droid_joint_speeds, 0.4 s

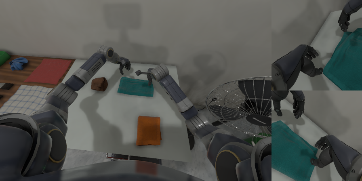R joints 15 37 -52 87 9 -77 38, 562 -50 865, 1 4 -100, 100 5 1, 49, tips 15 15 124, 21 79 125, 5 79 125, -13 78 122, -28 81 110. L joints 29 60 -64 62 60 -62 -9, 633 131 873, -7 -2 -100, -84 55 5, 48, tips 15 -15 125, 21 -78 126, 4 -78 125, -13 -79 122, -28 -80 109. Torso joints 584. Base. Head 5 57. Camera 104 7 1431, 54 5 -84, 9 -100 0

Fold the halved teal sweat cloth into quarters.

[0.19, 0.01, -0.12, 0.13, 0.42, 0.11, -0.63, 0.50, 0.000, 0.000, 0.000, 0.000, 0.000, 0.000, 0.000, 0.000, 0.000, 0.000, 0.000, 0.000, 0.000, 0.000, 0.000, -0.05, 0.00, 0.04, -0.06, 0.27, -0.06, -0.59, 0.50, 0.000, 0.000, 0.000, 0.000, 0.000, 0.000, 0.000, 0.000, 0.000, 0.000, 0.000, 0.000, 0.000, 0.000, 0.000, 0.001, 0.000, 0.000, 0.000, 0.00, 0.00]
